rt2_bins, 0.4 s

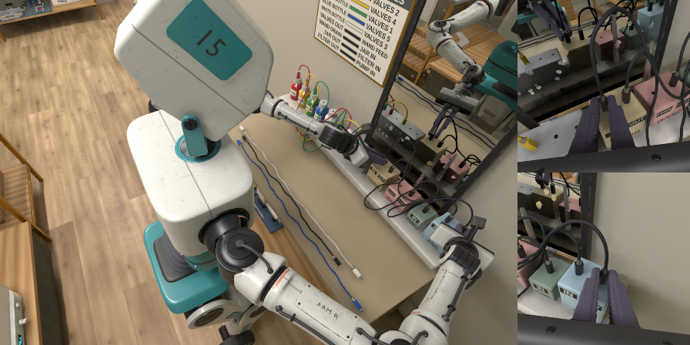R 675 -388 158, 79 25 -56, 31 -95 1, 13. L 677 -63 142, 78 -26 -57, -32 -95 0, 13. Base. Camera -33 -473 942, 29 55 -78, 88 -48 -1

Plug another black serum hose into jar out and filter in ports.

0 128 128 116 128 128 128 254 128 128 116 128 128 128 255 128 128 128
